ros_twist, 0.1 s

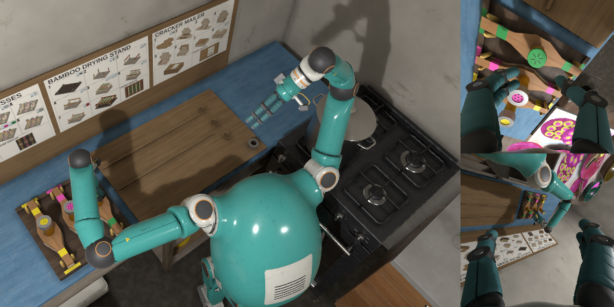R 182 37 636, 0 67 -75, -64 58 51, 126, tips 0 -75 146, 12 74 147, -12 74 147. L 326 542 172, 1 0 -100, -75 -66 -1, 57, tips 0 38 145, 12 -36 146, -12 -37 146. Base. Camera -459 524 1600, 46 -31 -83, -37 -92 13

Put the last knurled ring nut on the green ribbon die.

right_twist: {linear: {x: 0.000, y: 0.000, z: 0.000}, angular: {x: 0.00, y: 0.00, z: 0.00}}
right_gripper: {position: 0.126}
right_thumb: {thumb_x: 0.000, thumb_y: 0.000, thumb_z: 0.000}
right_index: {index_x: 0.000, index_y: 0.000, index_z: 0.000}
right_middle: {middle_x: 0.000, middle_y: 0.000, middle_z: 0.000}
left_twist: {linear: {x: 0.030, y: -0.221, z: -0.009}, angular: {x: 0.02, y: -0.01, z: 0.92}}
left_gripper: {position: 0.059}
left_thumb: {thumb_x: 0.000, thumb_y: 0.000, thumb_z: 0.000}
left_index: {index_x: 0.000, index_y: 0.000, index_z: 0.000}
left_middle: {middle_x: 0.000, middle_y: 0.000, middle_z: 0.000}
cmd_vel: {linear: {x: 0.000, y: 0.000}, angular: {z: 0.00}}
